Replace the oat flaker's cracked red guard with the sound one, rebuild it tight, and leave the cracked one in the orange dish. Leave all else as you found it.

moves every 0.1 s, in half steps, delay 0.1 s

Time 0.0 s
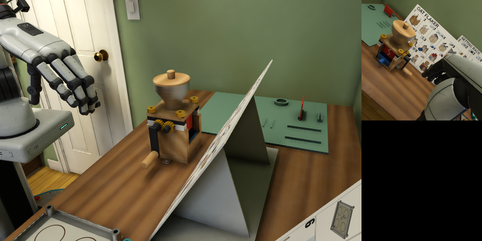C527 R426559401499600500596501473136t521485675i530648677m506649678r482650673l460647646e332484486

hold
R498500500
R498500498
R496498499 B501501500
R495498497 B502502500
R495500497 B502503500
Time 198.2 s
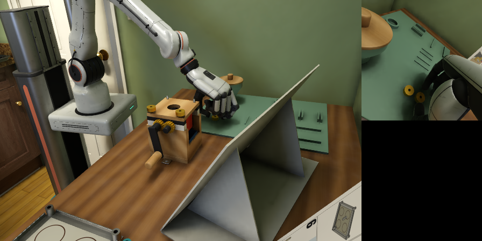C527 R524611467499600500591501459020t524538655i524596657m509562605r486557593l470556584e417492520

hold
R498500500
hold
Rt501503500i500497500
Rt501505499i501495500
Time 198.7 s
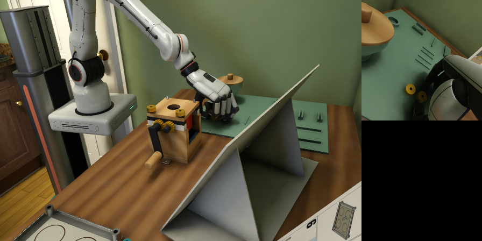C527 R524613467499600500591501459019t524538655i524595656m509562605r486557593l470556584e418492519

hold
R498498500t500503500i500495500
Ri500495500
Rt500501500i500495500
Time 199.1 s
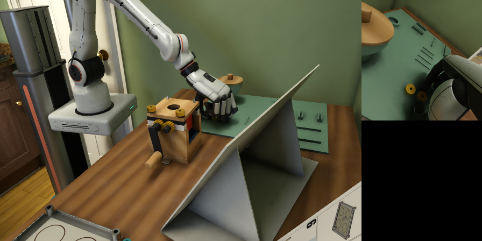C527 R524613467499600500591501459012t524543655i525590657m509562605r486557593l470556584e418492519

Rt500503500i501495500
Rt500499500i500499500
Rt500502499i500498499m500500499r500500499l500500499
Rt501504498i501496498m500499495r500500496l500500496
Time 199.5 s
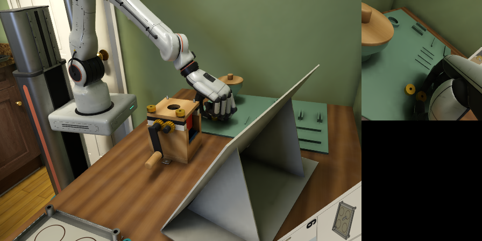C527 R524612467499600500591501459010t524543655i525587657m509562605r486557593l470556584e418492519

R498496500t501506497i501495497l501500496
R498484500m500500495r500500496l501501496
R500468500t500506498i501494497m500500495r500501496l501501496
R500446500i501494498r500501496
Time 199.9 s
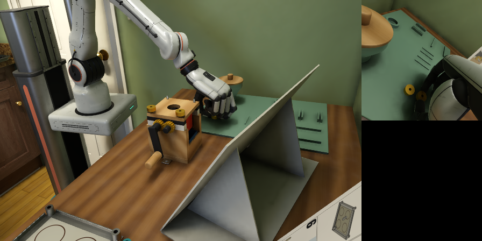C527 R524610467499600500591501459008t525544654i525586656m509561600r486557589l470556580e417492520

R498430500m500500496r500501496l500501497
R498410500m500500496r500501496l500501497
R498398498
R491392493m500500496r500501496l500501497
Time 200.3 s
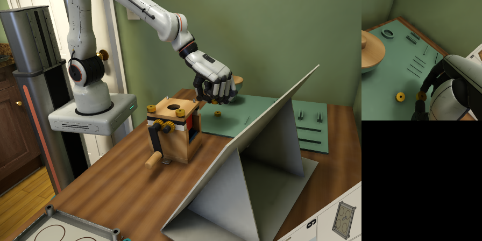C527 R524594467500600500591500459008t524544654i525586656m509561594r486558584l469558576e411490523

R480396487
R458410472m500501497r500502498l500501498
R435430457
R419458445m500502498r499502499
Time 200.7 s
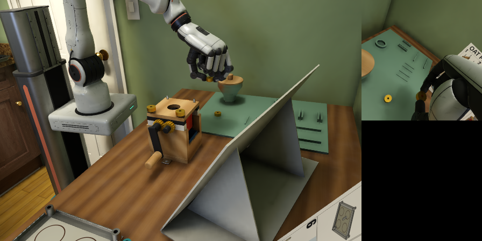C527 R517574462500600500591500459008t524544654i525586656m509562590r486559580l469559573e403489528

R413480440
R410494436
R408498438
R417502445
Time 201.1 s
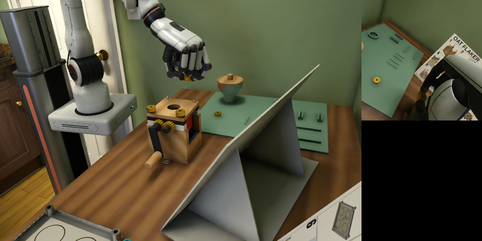C527 R499569450500600500591500459009t524544654i525586656m509564589r485560580l469559573e397489532

R433506455
R455516468
R473524482
R489518493
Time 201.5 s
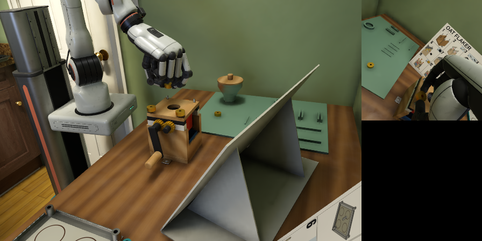C527 R486572441500600501591500459009t524544654i525586656m509564589r485560580l469559573e396489533

R496506499
hold
hold
hold
hold
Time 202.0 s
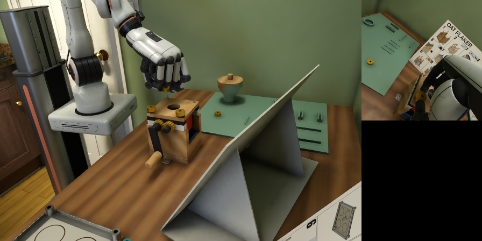C527 R485573441499600501591501459009t524544654i525586656m509564589r485560580l469559573e397489532

R500500500
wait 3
R500508500
R500516498500502500500
R500514500
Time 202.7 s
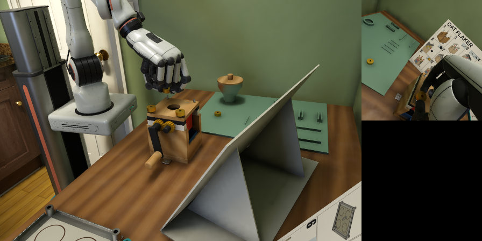C527 R486575440499600501591501459009t524544654i525586656m509564589r485560580l469559573e397489532

R500508500
R500506500
R500506500
hold
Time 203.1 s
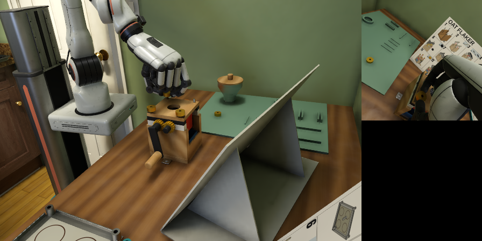C527 R486577440499600501591501458009t524544654i525586656m509564589r485560580l469559573e397489531

hold
Rt502506499r500501499
hold
hold
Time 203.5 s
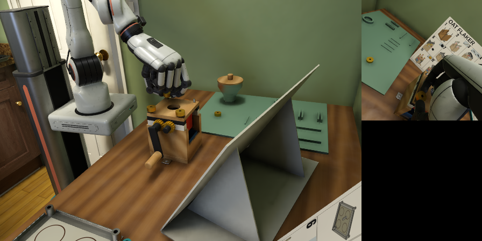C527 R486577440499600501591501458009t525544654i525585656m509564589r486561580l469559573e397489531

R498502500
R498506500
hold
hold
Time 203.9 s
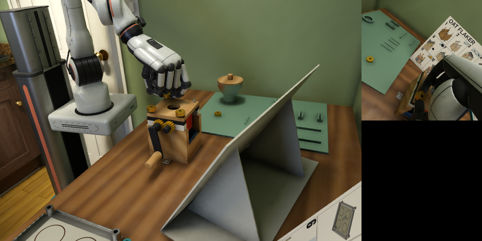C527 R486578440499600501591501459009t526544655i525586656m509564589r486561580l469559573e397489531

hold
R500500502t500504498i501495498
Rt500501499i500498499
Rt500499500i500501500
Rt500499500
Rt500498500i500502500
Rt500498500i500503500
Rt500494501i499507500m500499503r500499502l500499502
Rt499494500i499508500m500499508l500500504
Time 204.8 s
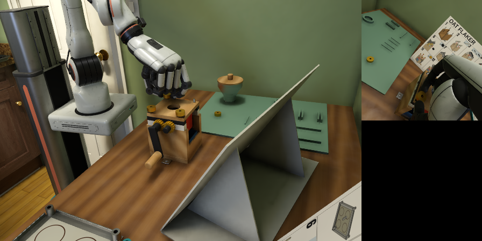C527 R486578440499600501591501458013t525542655i525588657m509564589r486561580l469559573e397489531

Rt499497500m500497510r500497508l501497507
Rm500499510r500498506l501499504
Rm500500508r500499504l502496505
Rm499501506r500500503l501498504
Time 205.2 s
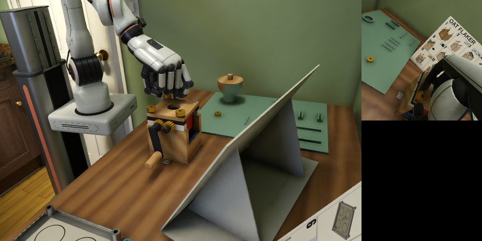C527 R486578440499600501591501458020t525537655i524596657m509561599r486558586l469557579e397489531

R500496500r500500503l501498504
R500476500r500500503
R503458504m500500501r500500503l501501502
R521458519i500499500r500500503
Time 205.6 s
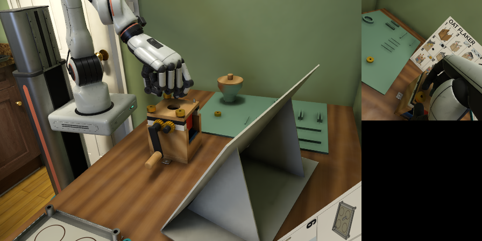C527 R486577440499600501591501458020t525537655i524596657m508562605r486558590l470554583e397489532

R544470538r500500503l500501501
R566484553r500499502
R580492563
R585498571
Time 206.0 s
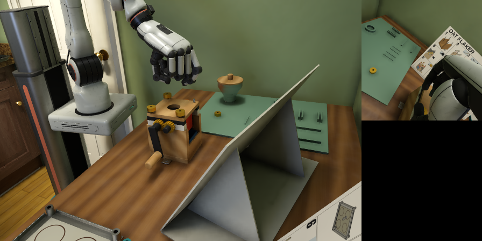C527 R494570447499600500591501458020t525537655i524595657m509562605r486558593l470556584e396489533

R585500573
R583506571
R580516567
R574538562
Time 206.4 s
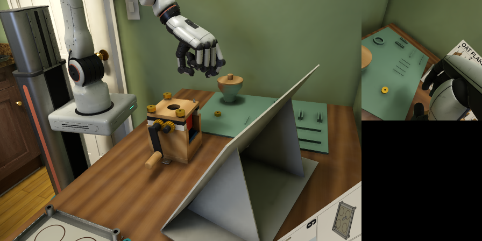C527 R513570462498600500591502458020t525537655i524595657m509562605r486557594l470556584e399489530

R560564552
R539588535
R519598518
R505596505
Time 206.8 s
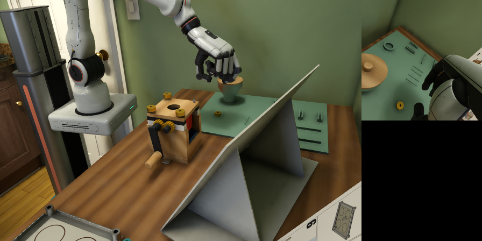C527 R526583473497600500591502458020t525537655i524595657m509562605r486557594l470556584e407490526

R498588500
R496568499
R494550499
R495526497
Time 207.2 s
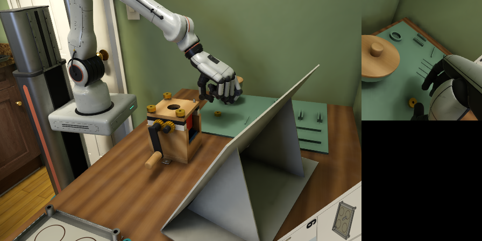C527 R528602475498600500591502459020t525537655i524595657m509562605r486557594l470556584e414491523

hold
hold
hold
hold
hold
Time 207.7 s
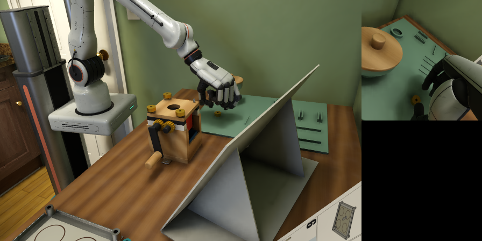C527 R527605474499600500591501458020t525537655i524595657m509562605r486557594l470556584e415491523

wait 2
R498514498
R496530499
R496534501
R498526500
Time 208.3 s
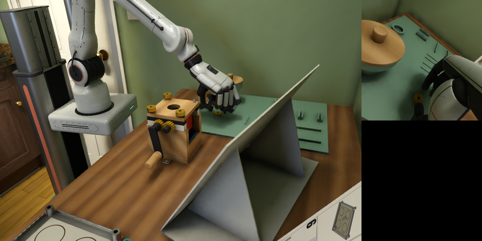C527 R527610474499600500591501458020t525537655i524595657m509562605r486557594l470556584e416491522

R498516500
R498506500
hold
hold
Rt500505500i500495500
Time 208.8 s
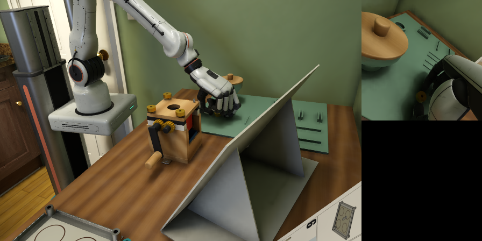C527 R527613474499600500591501458020t525537655i524595657m509562605r486557594l470556584e418492521

hold
Ri501495500
Rt500502500i501495500
Rt500502500i501495500
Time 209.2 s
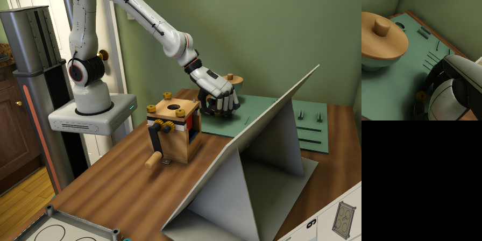C527 R527613474499600500591501458013t525542655i525591657m509561605r486557594l470556584e418492521

Ri500495500
Rt500503500i500495500
Rt500504500i500498500
Rt500501499i500499499
Rt500502498i500497498m500500497r500501497l501500498
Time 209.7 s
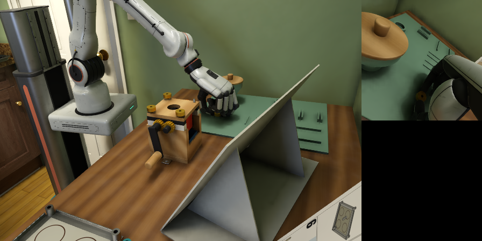C527 R527612474499600500591501458008t525544655i525586657m509561605r486557594l470556584e418492521

Rt500504497i501494497m500499495r500500496l501501496
Rr500500496
R498490500t500506498i501494498m500500495r500500496l501501496
R498478500m500500495r500500496l501501497
